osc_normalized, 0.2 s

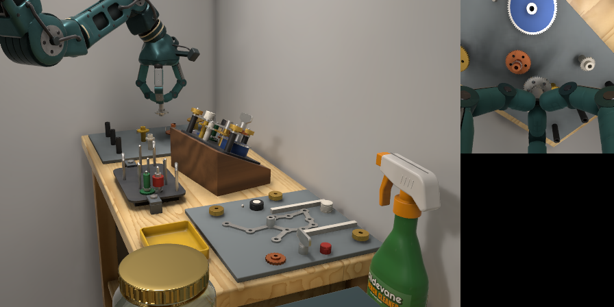R 571 -28 100, 0 0 -100, -89 46 0, 6, tips 0 -11 137, 10 6 137, -9 5 136. Base. Camera -384 -744 379, 83 46 -32, 49 -87 1

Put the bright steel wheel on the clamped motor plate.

[-0.259, -0.146, 0.024, 0.000, 0.003, -0.095, 1.00, 0.000, 0.000, 0.000, 0.000, 0.000, 0.000, 0.000, 0.000, 0.000, 0.000, 0.000, 0.000]
